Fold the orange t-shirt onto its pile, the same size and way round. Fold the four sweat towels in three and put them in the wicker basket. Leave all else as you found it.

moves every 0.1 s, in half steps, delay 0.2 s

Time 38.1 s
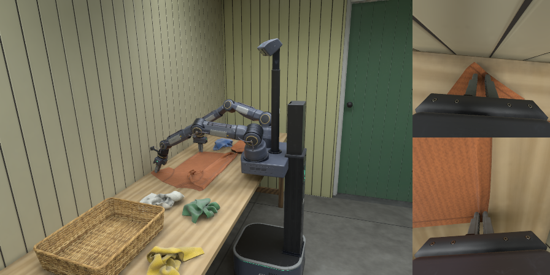C516 R476708844500600500409500541006e539608823 L397707745461590517541500591017e481617700

R506506500
hold
R506506498500500500490 L502504498500500500495
hold
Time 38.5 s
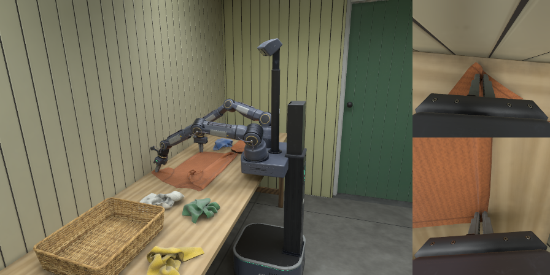C516 R476708844500600500409500541006e540607823 L397707746461590517541500591008e481617701

hold
hold
hold
hold
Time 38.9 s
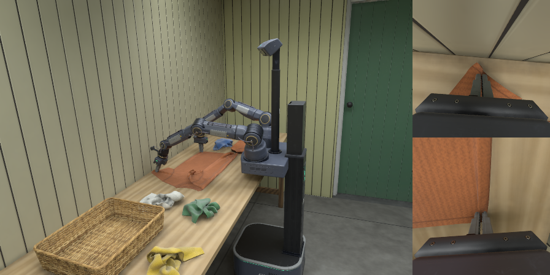C516 R476708844499600500409499541005e540607823 L397707746461590517541500591002e481617701

hold
R506502498500500500500 L506496498
R508500497500500502500 L510486495500500502500
R510494497502500504500 L516470493502500504500
R510488497503500508500 L521454490502500506500
R512480495505500510500 L529442486502500506500
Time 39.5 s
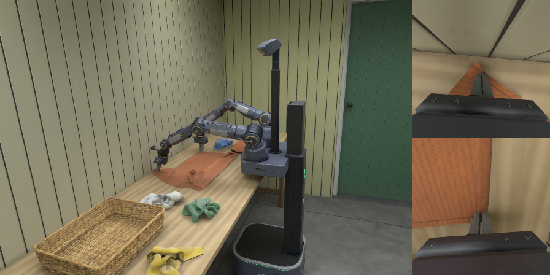C516 R477708844498600500409498541005e541606823 L398705746460590518541500591002e481615700

R514476495505500512500 L537436483503500508500
R514476493507498514500 L543432481505500508500
R516478493507500514500 L547434481505500508500
R516478493505500514500 L549438478505500508500
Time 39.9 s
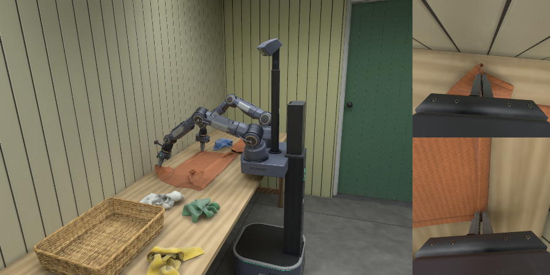C516 R479704843491600504409490541005e544599824 L404694743455587520540500591002e484599697

R518478493505500514500 L552442476503500508500
R520482493505500514500 L558448474503500510500
R521484490507500514500 L564454471503500510500
R523486490507500514500 L568462469505500508500
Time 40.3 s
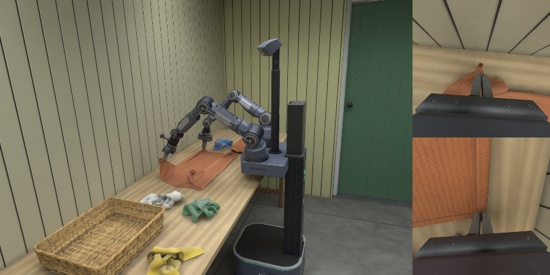C516 R482700842481598508411480540005e549590823 L414681738450584522541500591002e492582694

R523486488507500514500 L570468469505500508500
R523490488505500512500 L570478469503500508500
R523494488505500512500 L570486469503500508500
R523496490507500514500 L570494469505500510500
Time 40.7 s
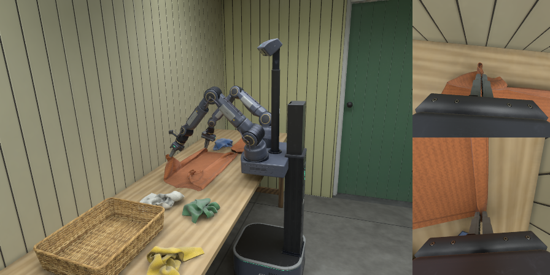C516 R486697840472595512413470539005e553583821 L428674732445580525541500591002e504568694

R523498490507500514500 L568502469505500510500
R523502488505500514500 L570510469503500508500
R523506488505500514500 L570518469503500508500
R521508488505500514500 L566526471503500510500
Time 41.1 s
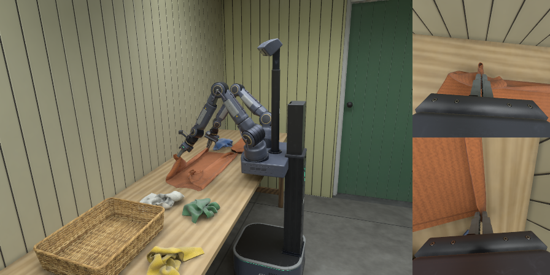C516 R491697838464592516416460537005e553577816 L442673726440575527541499591002e515561701

R519510491507500512500 L560534471505500510500e498526554
R519512491507500512500 L556542474505500510500
R518512493507500514500 L550546476505500508500
R516514493505500514500 L547550479503500508500
